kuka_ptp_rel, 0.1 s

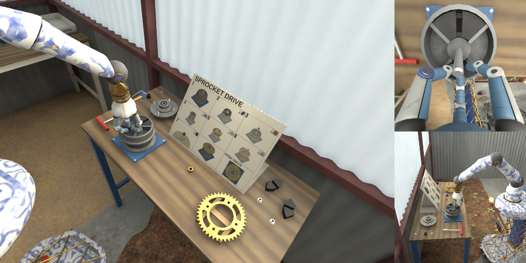R joints -5 44 -27 94 26 47 102, 550 -128 110, 2 -1 -100, -71 -70 -1, 16, tips 0 -14 144, 19 11 147, -11 6 143. Torso joints 576. Base. Camera 95 -612 756, 64 27 -72, 45 -89 7

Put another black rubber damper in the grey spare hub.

PTP_REL {A1 -0.23, A2 -0.76, A3 -0.35, A4 0.06, A5 -0.34, A6 0.66, A7 0.19}
GRIP(0.9)
SET_thumb({thumb_x 0.0, thumb_y -1.7, thumb_z 0.8})
SET_middle({middle_x -2.1, middle_y 0.7, middle_z 1.0})
